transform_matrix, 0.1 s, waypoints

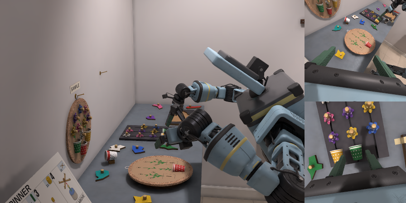R 570 -439 857, 39 1 -92, 2 -100 0, 58. L 465 341 1049, 40 -71 -58, -86 -50 1, 110. Base. Camera 352 1472 1506, 16 -95 -26, -99 -16 -1
right matrix: 0.921 0.019 0.390 0.570 0.018 -1.000 0.007 -0.439 0.390 0.000 -0.921 0.857; gripper: 0.058
left matrix: 0.298 -0.865 0.404 0.465 -0.500 -0.502 -0.706 0.341 0.813 0.008 -0.582 1.049; gripper: 0.110
base: 0.000 0.000 0.000

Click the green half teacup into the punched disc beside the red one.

right matrix: 0.919 0.008 0.395 0.571 0.006 -1.000 0.008 -0.439 0.395 -0.005 -0.919 0.842
base: 0.000 0.001 -0.001
